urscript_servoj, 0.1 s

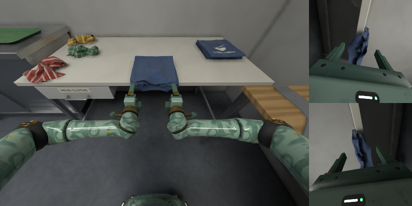R joints 73 30 -94 111 1 -101 38, 618 -97 804, 99 -1 -10, -10 0 -99, 90. L joints 72 32 -92 112 -1 -100 37, 619 107 804, 100 2 -10, 10 -1 100, 90. Torso joints 167. Base. Head 0 50. Camera 226 0 1193, 64 0 -77, 0 -100 0
servoj([1.2723, 0.5312, -1.6321, 1.9453, 0.0149, -1.7689, 0.6707]) # right
rq_move(46) # right
servoj([1.2504, 0.5575, -1.6064, 1.9536, -0.0096, -1.7512, 0.6520]) # left
rq_move(46) # left
set_torso([0.167])
set_base([0.000, 0.000, 0.0000])
set_head([-0.0010, 0.8725])

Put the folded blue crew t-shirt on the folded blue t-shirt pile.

servoj([1.2752, 0.5140, -1.6334, 1.9228, 0.0070, -1.7524, 0.6691]) # right
servoj([1.2514, 0.5384, -1.6105, 1.9310, -0.0212, -1.7378, 0.6512]) # left
